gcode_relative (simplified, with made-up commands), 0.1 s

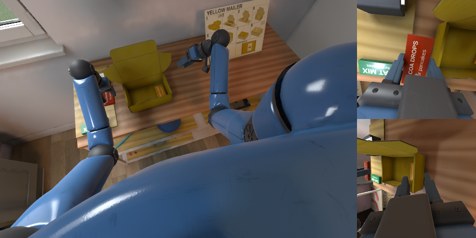R 595 -289 186, 41 54 -73, 16 -84 -53, 34. L 615 117 138, 20 -3 -98, -16 -99 0, 51. Base. Camera 84 -25 767, 37 -18 -91, -43 -90 0

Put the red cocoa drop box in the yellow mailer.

T2 G91 G1 X-0.8 Y-27.8 Z0.9 A0.1 B-0.1 C0.7 S49.1
